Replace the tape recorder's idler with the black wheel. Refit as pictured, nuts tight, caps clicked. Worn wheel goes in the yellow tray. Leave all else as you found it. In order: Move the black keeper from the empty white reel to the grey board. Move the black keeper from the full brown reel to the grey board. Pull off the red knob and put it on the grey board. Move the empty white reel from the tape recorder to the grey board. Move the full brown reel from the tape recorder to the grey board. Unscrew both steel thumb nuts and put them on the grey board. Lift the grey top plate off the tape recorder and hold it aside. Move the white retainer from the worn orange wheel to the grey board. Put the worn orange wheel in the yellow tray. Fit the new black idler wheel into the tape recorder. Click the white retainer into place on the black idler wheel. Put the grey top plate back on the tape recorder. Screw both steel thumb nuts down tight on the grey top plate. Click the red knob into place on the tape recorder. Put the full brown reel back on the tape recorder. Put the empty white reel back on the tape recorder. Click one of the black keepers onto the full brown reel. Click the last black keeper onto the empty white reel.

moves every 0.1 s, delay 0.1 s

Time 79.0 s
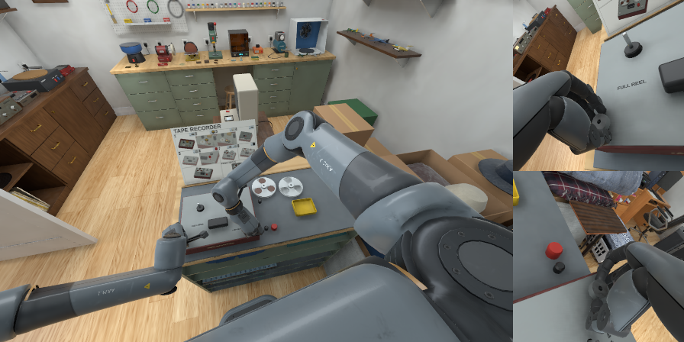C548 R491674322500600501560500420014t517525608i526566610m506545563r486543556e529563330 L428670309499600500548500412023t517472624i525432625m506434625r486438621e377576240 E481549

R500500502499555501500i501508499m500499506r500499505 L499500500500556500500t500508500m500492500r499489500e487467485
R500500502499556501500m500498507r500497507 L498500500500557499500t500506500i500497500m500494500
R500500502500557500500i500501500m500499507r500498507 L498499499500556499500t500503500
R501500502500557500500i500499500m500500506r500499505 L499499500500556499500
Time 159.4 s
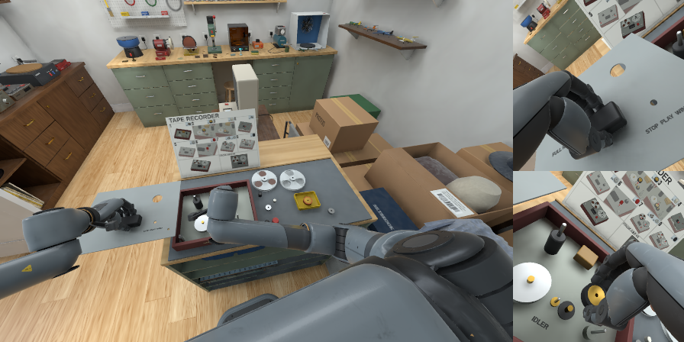C548 R461649330500600500471500596033t517521623i526569625m506569625r487542557e555619290 L390637313500600499521500402029t517476623i526431625m506431624r485431621e372542216 E481549

R492519494499499501500 Lt507451474r499507498
Lr499507498
R501501499500499500500 Lr499507498
Lr499507498
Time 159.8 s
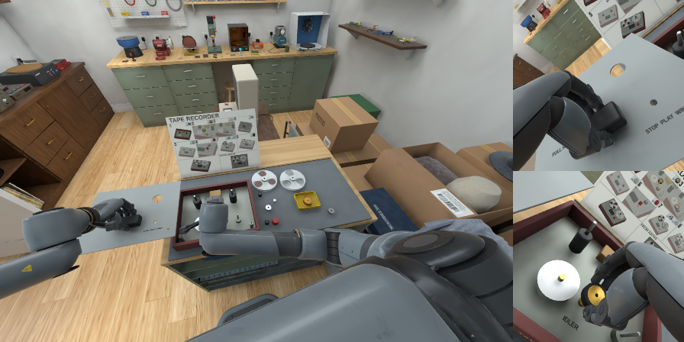C548 R457656327499600499469501595033t517521623i526569625m506570625r487542557e554620289 L390637313500600500521500402029t517476623i526431625m506431624r485431621e372542215 E481549

Lr499507498
Lr499507498
Lr499507498
R501499501 Lr499507498
Lr499507498
